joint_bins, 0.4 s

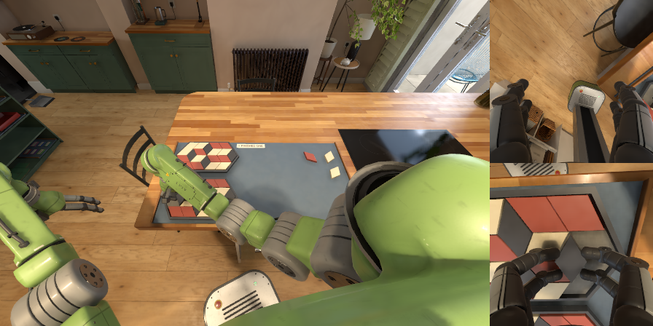R joints -31 25 20 64 124 142 91, 524 66 32, 0 -1 -100, 43 90 -1, 27, tips 18 -22 130, 18 21 131, -18 20 131, -18 -21 131. L joints 23 0 81 35 68 -157 151, 508 382 153, 0 0 -100, 29 -96 0, 126, tips 18 74 147, 18 -74 147, -18 -74 147, -18 74 147. Torso joints 805. Base. Head -25 53. Camera 102 -29 714, 55 -25 -80, -42 -91 0

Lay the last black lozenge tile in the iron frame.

128 127 132 127 123 134 123 64 128 123 129 128 136 130 128 136 130 128 119 132 128 128 128 128 128 128 128 255 128 128 128 128 128 128 128 128 128 128 128 128 128 128 128 128 128 128
